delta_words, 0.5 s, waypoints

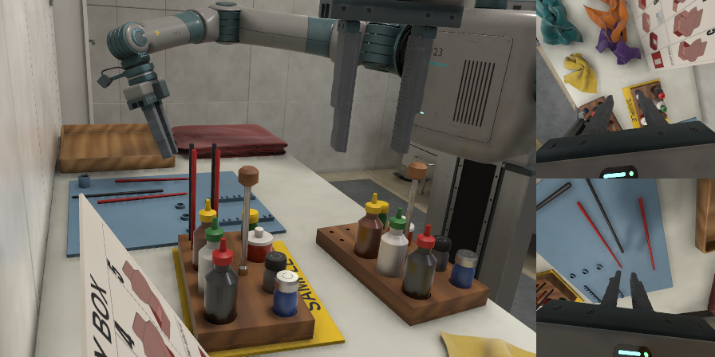R -211 322 1048, 36 93 -6, 17 0 99, 22. L 117 120 479, 0 100 -1, -99 0 -15, 57. Base. Camera 429, 2 34 94, 100 -7 0

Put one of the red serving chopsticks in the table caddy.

R left 72 down 44 away 50 ccw 27 tipright 3 L right 0 tipaway 0 B500500500
